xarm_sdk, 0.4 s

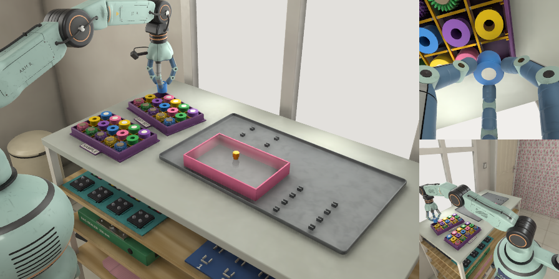R 39 -702 84, 1 0 -100, 58 -81 1, 32, tips 0 -25 147, 21 12 147, -20 12 147. Base. Camera -1053 319 737, 56 -65 -52, -77 -64 -2
arm.set_servo_cartesian([39.4, -701.6, 84.5, 179.5, -0.2, 35.6])
arm.set_gripper_position(192)
arm.move_thumb(0.0, -24.8, 146.6)
arm.move_index(21.1, 12.0, 146.7)
arm.move_middle(-19.9, 11.7, 146.8)
base.move(0.0, 0.0, 0.0)

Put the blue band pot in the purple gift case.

arm.set_servo_cartesian([37.8, -701.8, 84.5, 179.4, -0.4, 35.6])
arm.set_gripper_position(105)
arm.move_thumb(0.0, -20.5, 145.2)
arm.move_index(16.0, 8.5, 144.7)
arm.move_middle(-15.0, 8.0, 144.8)
base.move(24.1, -0.2, 0.0)
